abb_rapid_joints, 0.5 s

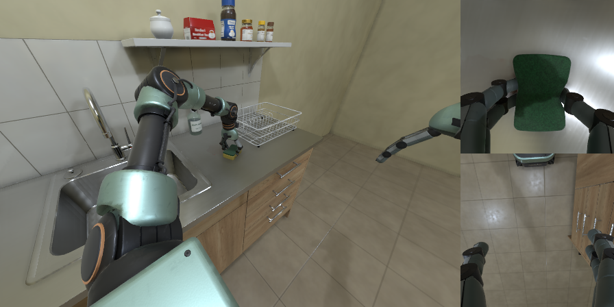R joints 113 -22 3 9 -114 -66, 612 4 246, 0 0 -100, 0 100 0, 126, tips 0 -75 146, 12 74 147, -12 74 147. L joints -39 129 72 -43 53 -87, 538 599 24, 16 6 -99, 31 -95 -1, 45, tips 0 34 145, 12 -28 146, -12 -28 147. Torso joints 602. Camera 109 72 472, 51 65 -57, 78 -62 0
T_ROB_R: MoveAbsJ [112.7,-22.1,2.7,9.1,-113.6,-65.7], vmax, fine, tool0;
T_ROB_R: g_MoveTo 126.1;
T_ROB_R: Set_thumb [0.0,-74.9,145.6];
T_ROB_R: Set_index [11.5,73.6,146.7];
T_ROB_R: Set_middle [-11.5,73.6,146.7];
T_ROB_L: MoveAbsJ [-39.2,129.3,72.0,-43.2,53.2,-87.1], vmax, fine, tool0;
T_ROB_L: g_MoveTo 44.5;
T_ROB_L: Set_thumb [0.0,33.8,145.0];
T_ROB_L: Set_index [11.5,-27.7,146.5];
T_ROB_L: Set_middle [-11.5,-27.8,146.5];
Set_torso [601.9];

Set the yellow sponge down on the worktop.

T_ROB_R: MoveAbsJ [112.5,-22.1,3.0,9.0,-113.7,-65.7], vmax, fine, tool0;
T_ROB_L: MoveAbsJ [-37.4,131.1,77.6,-44.8,51.1,-82.9], vmax, fine, tool0;
T_ROB_L: g_MoveTo 30.1;
T_ROB_L: Set_thumb [0.0,29.7,144.4];
T_ROB_L: Set_index [11.5,-22.9,145.7];
T_ROB_L: Set_middle [-11.5,-22.8,145.7];
